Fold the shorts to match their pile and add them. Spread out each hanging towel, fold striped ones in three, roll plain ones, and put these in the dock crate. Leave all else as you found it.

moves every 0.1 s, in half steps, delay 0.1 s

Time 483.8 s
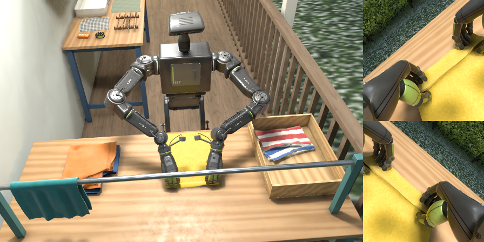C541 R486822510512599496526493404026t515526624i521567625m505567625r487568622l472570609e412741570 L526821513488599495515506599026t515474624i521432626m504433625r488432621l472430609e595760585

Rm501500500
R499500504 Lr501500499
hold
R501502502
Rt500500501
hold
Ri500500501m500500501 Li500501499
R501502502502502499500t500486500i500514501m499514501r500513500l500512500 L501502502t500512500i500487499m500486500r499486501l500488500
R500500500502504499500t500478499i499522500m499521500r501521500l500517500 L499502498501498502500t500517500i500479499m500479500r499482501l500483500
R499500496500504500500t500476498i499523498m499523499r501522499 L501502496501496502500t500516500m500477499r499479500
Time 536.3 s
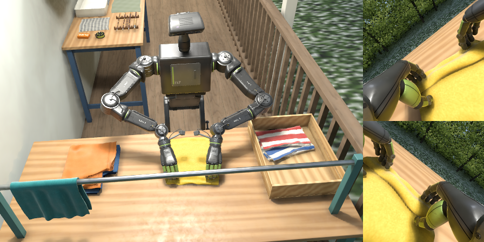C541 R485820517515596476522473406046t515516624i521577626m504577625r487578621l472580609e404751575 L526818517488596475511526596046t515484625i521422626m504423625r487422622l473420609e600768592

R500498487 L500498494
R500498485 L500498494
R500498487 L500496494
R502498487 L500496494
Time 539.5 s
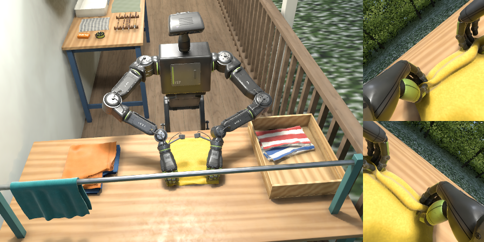C541 R485821513515597482523479405019t515531625i521564626m504564626r487566621l472566609e406749573 L526820515488597479512523597001t516454619i520439624m504438623r487437622l472435609e599767591

R498500507491500499500t499504500i500494500m500494500r500496500l500495500 L501500510487498500500t503479489m501506498l500503500
R498500507489502499500t500504500i500494500m500494500r500496500l500495500 L500500508489500499500i500519493m500506498r500503500l500502500
R498502507489502499500t500505500i500493500m500493500r500496500l501495500 L500500506489500499500t503479488m500507498l500502500
R497502505489500499500t500505500i500493500m500493499r500496500l501494500 L500498506492500500500t502478488i498520493r500502500l500502500
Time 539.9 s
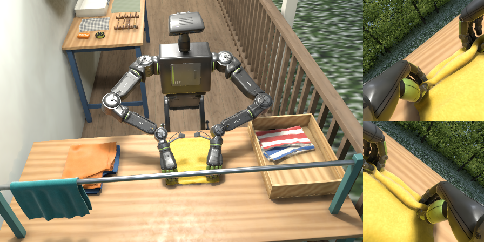C541 R485821514516596475522472406009t515534625i521559626m504559627r487561621l472560609e405752575 L527820516488595470511531594000t517453619i522439625m504439623r487441622l472439609e600770593

R497502505489500499500t500506500i500492499m500492499r500496500l500495500 Lm500507498r500502500
R497504505489502499500t500504499i500490498m500491498r500496500l500495500 Li497521492m500507497l500502500
R497504505t500510497i499491497m501494497r500491500l500493500 Lt503477487m500508497r500502500
Rt502526490i498483494m501490495r500490500 Li499522491m501508497l500502500
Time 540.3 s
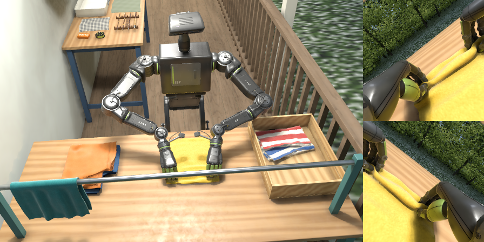C541 R485821514516593468521465409005t516535626i522555627m503555628r487556621l472554609e404755576 L526820517488594468511534593000t516453620i520439625m503440624r487443622l472441609e601771594

R499504503t504539481i497476489m501487492 Lt504476486r500502500
Rt505543477i496474487m501485492
R499502503498500501500 Lm501508497
Li503522491
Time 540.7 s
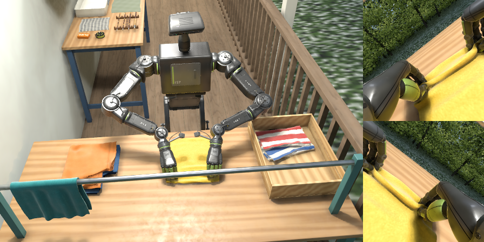C541 R485821515516593468521465409001t515538625i522554627m502554626r487548622l472549609e404756576 L526820517488594468511534593000t514453620i517439625m503441624r487444622l472443609e601771594

R498502501
Li502523491
Ri496473487 Lt503475486l500501500
Lm501508497r500501499
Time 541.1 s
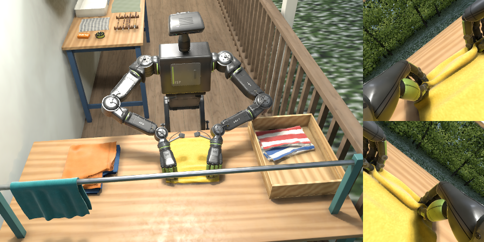C541 R485821515516593467521464409001t516538625i523554627m502554626r487548622l472549609e404756576 L527820516488594468511534594000t518453620i528442625m504441624r487445622l472443609e601771594

Li490519492m500509497r500502499
Rm503486493 Lt501475486l500501500
Lm500509496
Lt506476486i498523490r500501500l500502500
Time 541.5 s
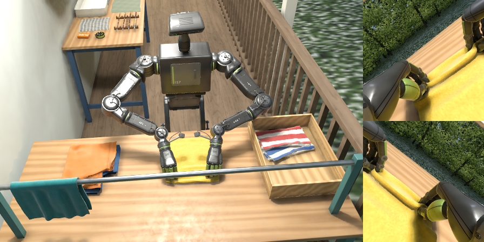C541 R485821515516593467521464409001t516538625i522555627m501553626r487548622l472549609e404756576 L526820517488594468511534593000t513451620i520441626m502441625r487446621l472444609e601771594

Lt507475486m502510496r500501500
R498500501 L500498500497498499500
R497498499 L501496497496498499500
R498494494496500501500 L501494496494498500500t508475485i501524490r500501500
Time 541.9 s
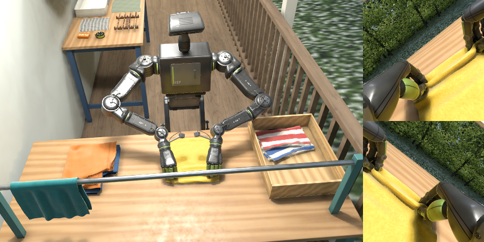C541 R485821515516593467521464409001t516538625i522555627m501553626r487548622l472549609e404756576 L526820516489594467511535593000t511450620i518441626m502440625r487447621l472446609e600771594

R498490488494500500500 L501490491492498500500
R500486485492502500500 L503486489489498499500m503512495
R501484483489502499500 L502486485487500498500r500501500
R502486485485500498500 L500488485485500498500
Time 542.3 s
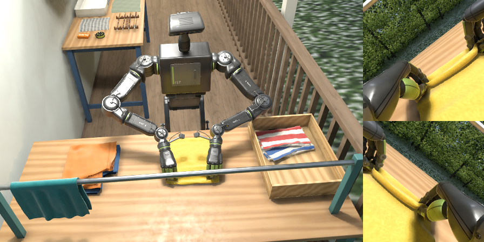C541 R485819512516591463521460411001t516538625i522555627m501553626r487547621l472549609e404756576 L527818514489591460510541591000t514451620i523441626m503440626r487448621l472446609e600772594

R500488485485500498500e506506498 L500488485485498500500
R499492484485502500500 L500490485485498500500
R502492480485502498500 L501494483485498500500
R502496480485502498500 L502496480485498498500l501501500
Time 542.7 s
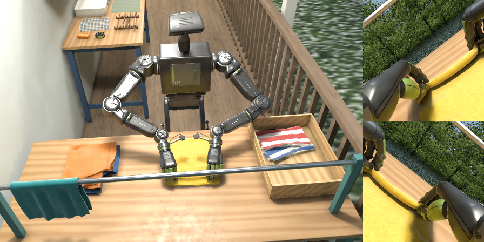C541 R485817507516587453520450416000t516539625i522555627m501553626r487547621l472549609e405758576 L527816510490586451509550586000t514451620i523441626m504440626r487448621l472446609e599775595

R502496480485502498500 L502496479485500498500
R501498483487502500500 L501498483485500500500e491508499
R500498487489500499500 L500498487487498500500
R500498492491500499500 L501498491
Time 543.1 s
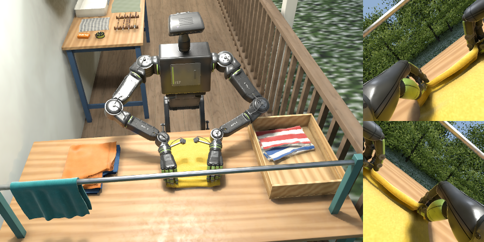C541 R485817502516581444519441421000t516539625i522555627m501553626r487547621l472549609e407762576 L527815504491580441509560580000t514451620i523441626m504440626r487448621l473447609e597777595

L501498496496500499500
hold
hold
hold
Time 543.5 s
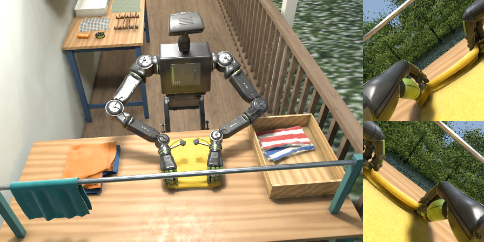C541 R485817501516580442518440422000t516539625i522555627m501553626r487547621l472549609e407763576 L527815503491579439509561579000t514450620i523441626m504440626r487448621l473447609e596778595

R499496503 L501496504
R499492504498500501500 L500492506
R500488506496500499500 L500486508498500501500
R499488511494500500500 L502484512496500501500
R498492515 L501488516496500501500
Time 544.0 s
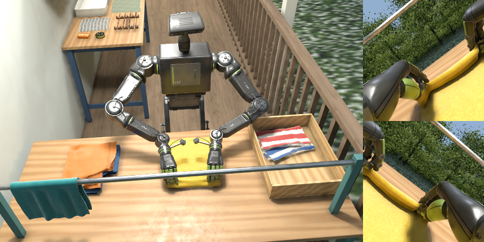C541 R485815502517578440518438424000t516539625i522555627m501553626r487547621l472549609e406763577 L527813505491578438509562578000t514450620i523441626m504440626r487448621l473447609e598778595

R499494517496502501500 L499494517
R500496519 L500496519
R500500519500500500500 L500498519
R497502518 L499500517
